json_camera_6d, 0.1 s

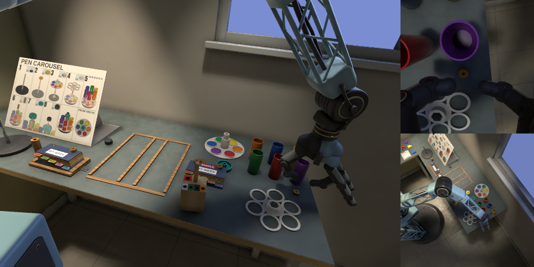R 324 150 643, -3 83 55, 89 28 -36, 31, tips 0 -28 158, 30 125 157, 0 26 160, -30 124 157. Camera 1268, 9 -87 -48
{"arm": {"position": [0.324, 0.150, 0.643], "rotation": [0.457, -0.481, 0.748, 0.889, 0.278, -0.364], "gripper": 0.031, "thumb": [0.000, -0.028, 0.158], "index": [0.030, 0.125, 0.157], "middle": [0.000, 0.026, 0.160], "ring": [-0.030, 0.124, 0.157]}}

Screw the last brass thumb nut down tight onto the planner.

{"arm": {"position": [0.323, 0.161, 0.648], "rotation": [0.459, -0.485, 0.744, 0.888, 0.275, -0.368], "gripper": 0.031, "thumb": [0.000, -0.028, 0.157], "index": [0.030, 0.125, 0.158], "middle": [0.000, 0.026, 0.160], "ring": [-0.030, 0.124, 0.157]}}
